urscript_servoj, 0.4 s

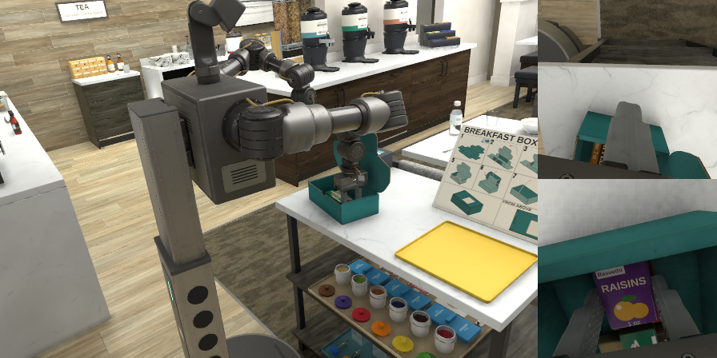R joints 87 1 -114 86 -66 -1 89, 489 -27 35, -1 0 -100, -100 7 1, 44. L joints 107 35 -117 112 -69 7 72, 491 256 172, 0 0 -100, 100 -6 0, 0. Torso joints 788. Base. Camera -284 -1033 719, 38 83 -41, 88 -46 -10
servoj([1.5109, 0.0090, -1.9941, 1.4946, -1.1438, -0.0230, 1.5595]) # right
rq_move(152) # right
servoj([1.8680, 0.6051, -2.0406, 1.9492, -1.2079, 0.1218, 1.2518]) # left
rq_move(255) # left
set_torso([0.788])
set_base([0.000, 0.000, 0.0000])

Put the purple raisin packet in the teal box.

servoj([1.5014, 0.0054, -1.9977, 1.4879, -1.1407, -0.0340, 1.5616]) # right
rq_move(124) # right
servoj([1.8680, 0.6063, -2.0407, 1.9501, -1.2077, 0.1215, 1.2516]) # left
rq_move(250) # left
